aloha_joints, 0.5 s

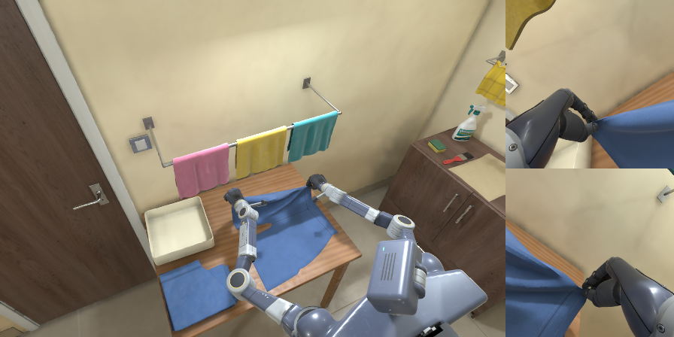R joints 37 70 -83 58 22 -27 52, 770 -259 899, 50 0 -87, 87 0 50, 0, tips 15 42 125, 22 54 127, 3 50 125, -13 47 121, -28 49 110. L joints 21 77 -77 49 26 -34 50, 813 169 966, 50 0 -86, -86 0 -50, 0, tips 16 -36 125, 21 -51 126, 9 -51 126, -12 -47 122, -28 -49 109. Torso joints 530. Base. Camera -81 491 2159, 63 -30 -72, -43 -90 0
[0.366, 1.346, -1.344, 0.847, 0.458, -0.602, 0.880, 0.00, 0.016, -0.036, 0.125, 0.021, -0.051, 0.126, 0.009, -0.051, 0.126, -0.012, -0.047, 0.122, -0.028, -0.049, 0.109, 0.653, 1.214, -1.452, 1.019, 0.386, -0.469, 0.908, 0.00, 0.015, 0.042, 0.125, 0.022, 0.054, 0.127, 0.003, 0.050, 0.125, -0.013, 0.047, 0.121, -0.028, 0.049, 0.110, 0.530, 0.000, 0.000, 0.000]

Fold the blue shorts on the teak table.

[0.488, 1.416, -1.327, 1.115, 0.571, -0.827, 0.843, 0.00, 0.021, -0.076, 0.103, 0.019, -0.027, 0.114, 0.005, -0.038, 0.119, -0.012, -0.047, 0.122, -0.028, -0.049, 0.109, 0.743, 1.251, -1.474, 1.192, 0.476, -0.594, 0.873, 0.00, 0.021, 0.079, 0.104, 0.019, 0.029, 0.115, 0.005, 0.040, 0.119, -0.012, 0.047, 0.121, -0.028, 0.050, 0.110, 0.530, 0.000, 0.000, 0.000]
